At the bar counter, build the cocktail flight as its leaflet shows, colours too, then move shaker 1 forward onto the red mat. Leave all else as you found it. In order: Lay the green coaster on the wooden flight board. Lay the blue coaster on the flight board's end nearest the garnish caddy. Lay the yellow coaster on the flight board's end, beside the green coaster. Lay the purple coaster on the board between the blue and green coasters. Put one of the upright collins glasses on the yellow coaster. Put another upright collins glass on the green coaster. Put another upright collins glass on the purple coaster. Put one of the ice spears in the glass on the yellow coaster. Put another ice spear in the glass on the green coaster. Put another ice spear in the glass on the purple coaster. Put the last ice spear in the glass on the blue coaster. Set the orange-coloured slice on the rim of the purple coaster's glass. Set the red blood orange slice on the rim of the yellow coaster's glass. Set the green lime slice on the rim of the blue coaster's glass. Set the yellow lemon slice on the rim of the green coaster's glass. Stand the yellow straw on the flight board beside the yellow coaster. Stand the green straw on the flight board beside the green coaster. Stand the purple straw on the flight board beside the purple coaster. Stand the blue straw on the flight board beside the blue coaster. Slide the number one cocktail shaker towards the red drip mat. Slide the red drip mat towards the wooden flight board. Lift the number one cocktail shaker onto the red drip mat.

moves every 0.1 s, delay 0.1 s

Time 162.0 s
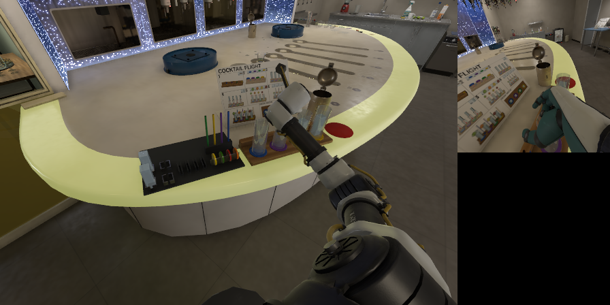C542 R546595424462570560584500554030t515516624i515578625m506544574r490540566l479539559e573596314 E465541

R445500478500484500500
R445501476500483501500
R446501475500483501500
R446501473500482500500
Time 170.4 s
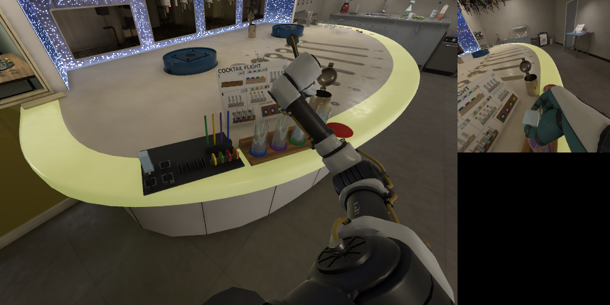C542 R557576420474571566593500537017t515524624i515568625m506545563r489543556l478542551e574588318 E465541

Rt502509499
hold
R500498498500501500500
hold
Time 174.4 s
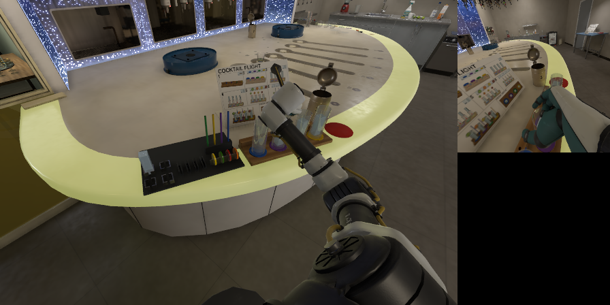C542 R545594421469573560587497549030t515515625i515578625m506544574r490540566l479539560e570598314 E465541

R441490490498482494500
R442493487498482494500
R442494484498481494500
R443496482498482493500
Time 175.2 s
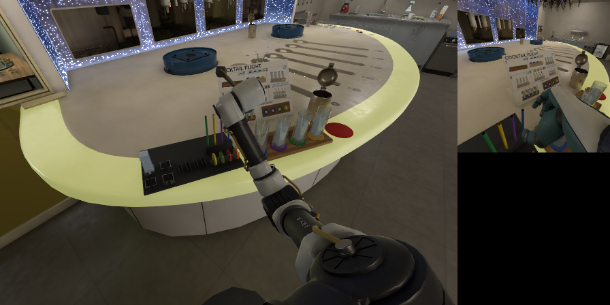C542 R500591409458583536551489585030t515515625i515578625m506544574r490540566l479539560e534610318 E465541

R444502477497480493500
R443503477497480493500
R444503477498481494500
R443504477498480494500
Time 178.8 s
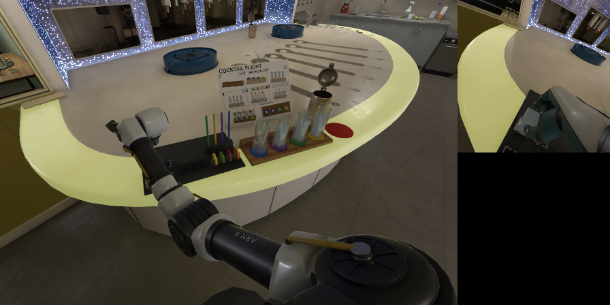C542 R420621383476597489460500592017t515524625i515569626m506544574r490540566l479539560e480601301 E465541

Rt501509497i502490497m500500497r500500497l500500497
Ri501491498
Rm500500497r500500497l501500497
Rm500500497r500500497
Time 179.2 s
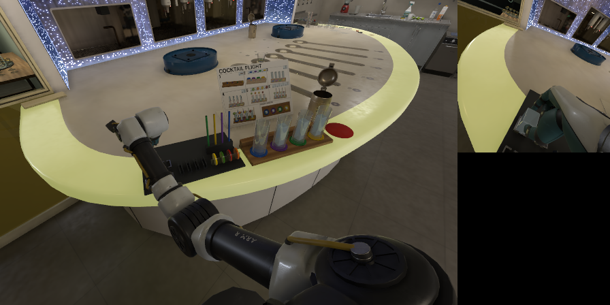C542 R420621383477597489460500592017t515524624i515568625m506544572r490540563l479539557e480601301 E465541

Rt501508499m500500497l501501498
Rm500500497r500500497l500500498
R500496499
R500487499m500500497r500501497l500500498
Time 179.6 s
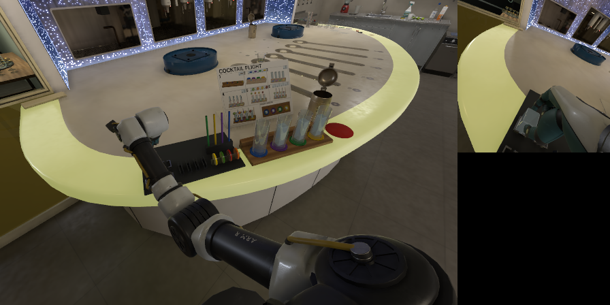C542 R420621383477597489460500592017t515524624i515568625m506544568r490540560l479540554e480601301 E465541

R500477499
R502475499m500500497r500501498l500501498
R507480500500501500500
R520483503
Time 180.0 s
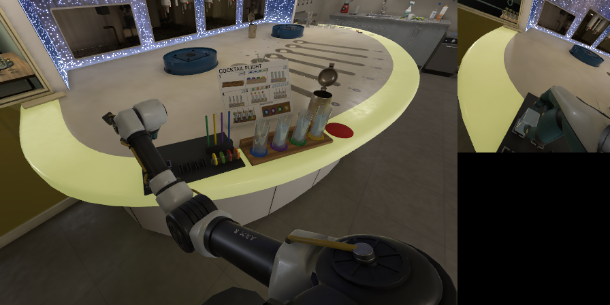C542 R420614383476597489460500592017t515524624i515568625m506544564r490541557l478540552e479599302 E465541

R533483507m500501499r500501499l500501499
R545483510
R553480512
R556478512r499502499
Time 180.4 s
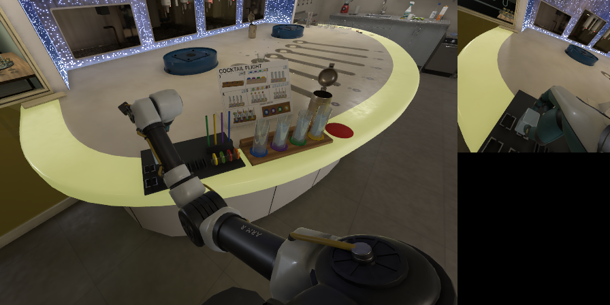C542 R434608387476597490461500592017t515524624i515568625m506545563r490542556l478541551e485601306 E465541

R557477512500501500500
R556477512
R555476513
R555475513
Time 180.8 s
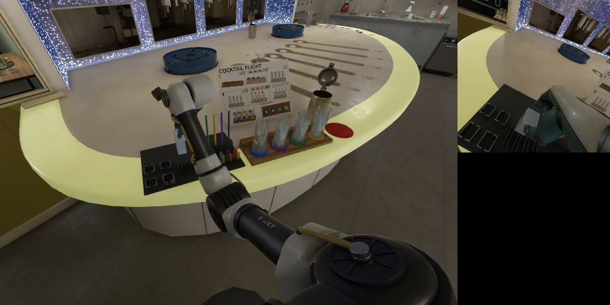C542 R456600392476597490462500592017t515524624i515568625m506545563r490543556l478542551e499603315 E465541

R554475513
R555475513
R555475513500501500500
R555475514
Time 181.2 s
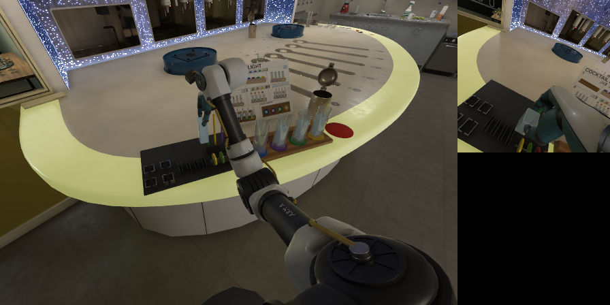C542 R478591397476597490462500592017t515524624i515568625m506545563r490543556l478542551e517600324 E465541

R555475514
R555476514
R556476514
R555477514500501500500
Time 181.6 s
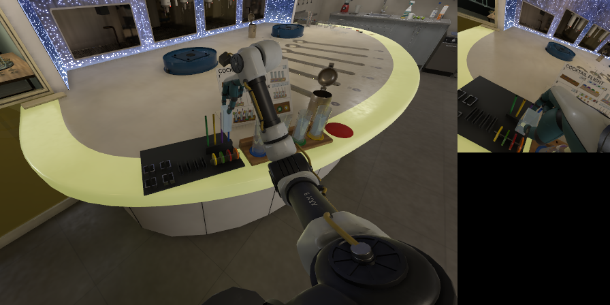C542 R499582403476597490463500593017t515524624i515568625m506545563r490543556l478542551e537592330 E465541

R555478514
R554481513
R552482513
R542487510
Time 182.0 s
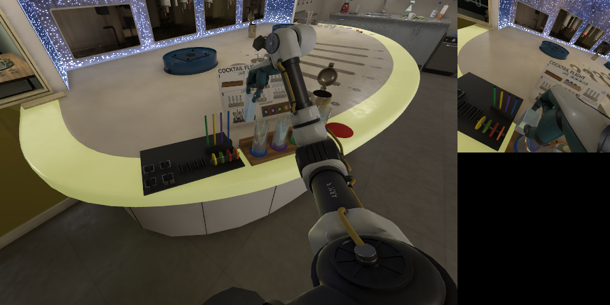C542 R521575409476597490463500593017t515524624i515568625m506545563r490543556l478542551e552582332 E465541

R530493506501501500500
R515502502
R506507500
R500506498500500499500
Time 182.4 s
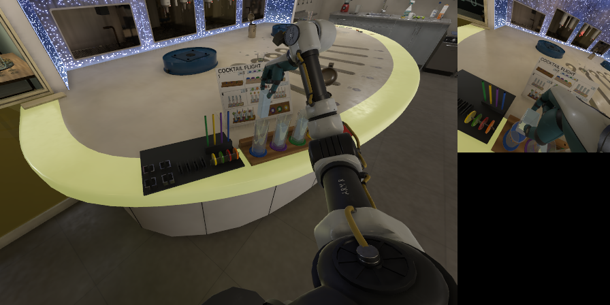C542 R532574412476597491464500593017t515524624i515568625m506545563r490543556l478542551e558577331 E465541

R500502498
hold
hold
hold
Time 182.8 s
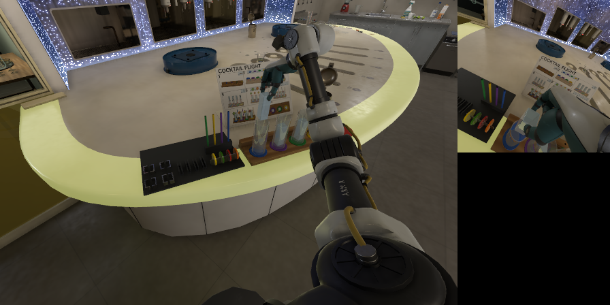C542 R532576412476597491464500593017t515524624i515568625m506545563r490543556l478542551e559578330 E465541

R500504498
R501512498499499499500
R501520498
R500526498
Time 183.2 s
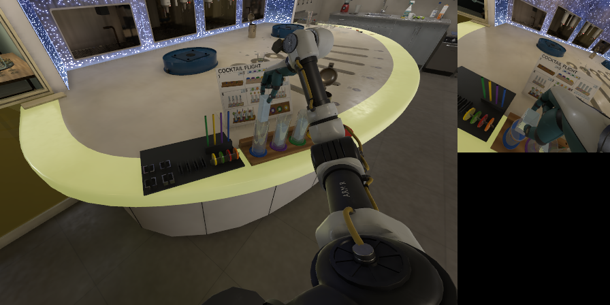C542 R532579412477597490463501593017t515524624i515568625m506545563r490543556l478542551e560578330 E465541

R500531498
R500533498
R500531498
R499527498
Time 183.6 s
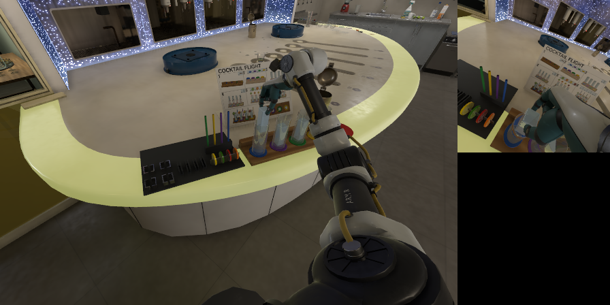C542 R532592412477597489463502593017t515524624i515568625m506545563r490543556l478542551e565583326 E465541

R499521498t500509498
R500515498
R500507498
hold
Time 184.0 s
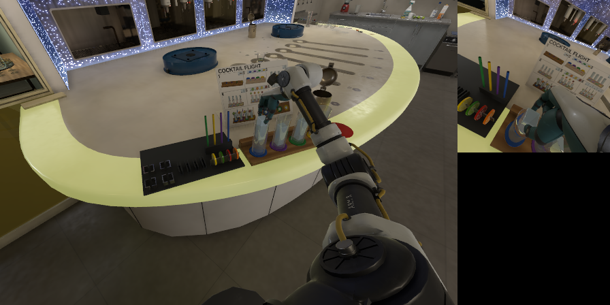C542 R532601412477597489463502593017t515524624i515568625m506545563r490543556l478542551e568586323 E465541

hold
hold
R500498498t500504499i501496499
Rt500499500i500499500
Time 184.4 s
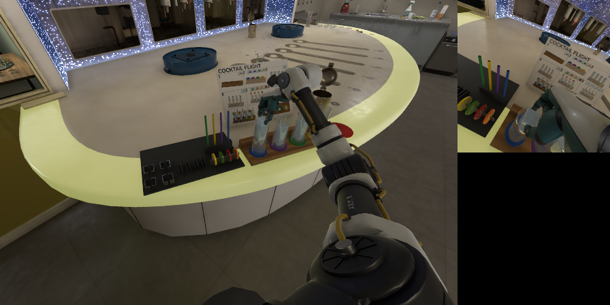C542 R532601412477597489463502593017t515524624i515568625m506545563r490543556l478542551e569587323 E465541

Rt500498500i500502500
Rt500496500i500504500
Rt500493500i500509500m500499503r500499502l500499501
Rm500499506r501496503l501497503
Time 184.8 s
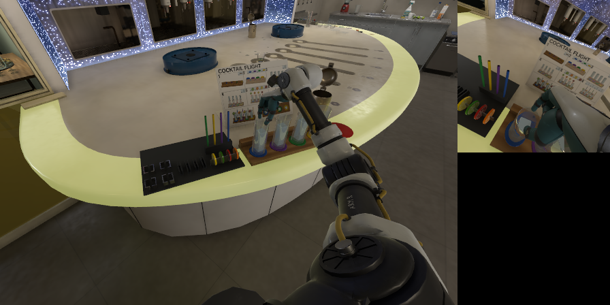C542 R532601412477597489463501593022t514521624i515571625m506545563r490543556l478541551e569586322 E465541

Rm500500506r500499505l501498505
Rt501499500m500500506r500499504l501499503
Rm500500505r500501505l500500502
Rl500501503
